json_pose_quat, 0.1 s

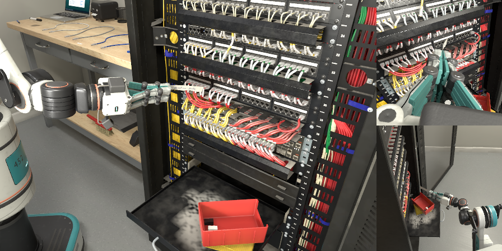R 676 -195 487, 94 33 -11, 26 -88 -39, 0. Camera 690 -920 810, 6 86 -51, 100 -8 0
{"arm": {"position": [0.676, -0.195, 0.487], "rotation": [0.241, -0.746, 0.023, -0.620], "gripper": 0.000}}

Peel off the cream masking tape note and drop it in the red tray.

{"arm": {"position": [0.679, -0.218, 0.445], "rotation": [0.245, -0.770, 0.141, -0.573]}}
